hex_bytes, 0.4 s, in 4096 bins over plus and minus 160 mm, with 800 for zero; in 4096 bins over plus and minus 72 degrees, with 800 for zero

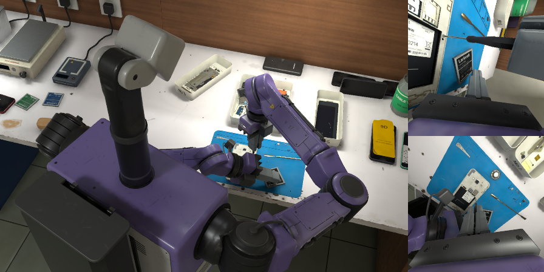R 144 1070 914, 0 100 0, 80 0 60, 7. L 200 1132 844, 88 47 7, 47 -88 -5, 0. Base. Camera 1165, 0 75 66, 100 0 0

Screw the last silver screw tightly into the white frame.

8047F48017FD805D91FFF800800800800800800FFF800800800
